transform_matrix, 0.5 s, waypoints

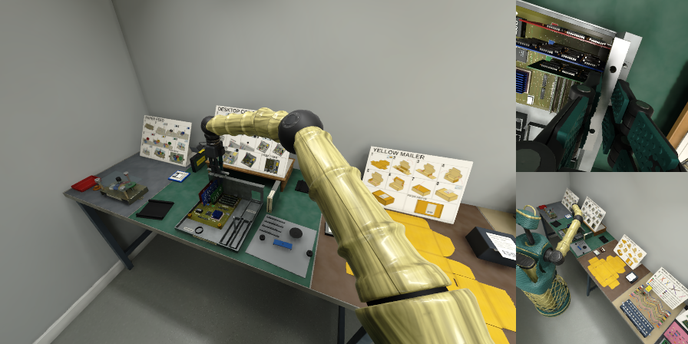R 968 49 177, -1 0 -100, 86 -51 -1, 13. Base. Head -10 35. Camera 137 -16 726, 81 -14 -57, -17 -98 0
matrix: 0.513 0.858 -0.008 0.968 0.858 -0.513 0.002 0.049 -0.002 -0.008 -1.000 0.177; gripper: 0.013
base: 0.000 0.000 0.000
head: -0.175 0.612

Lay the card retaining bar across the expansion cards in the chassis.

matrix: 0.514 0.858 -0.008 0.973 0.858 -0.514 0.002 0.046 -0.002 -0.008 -1.000 0.173; gripper: 0.003
head: -0.172 0.611
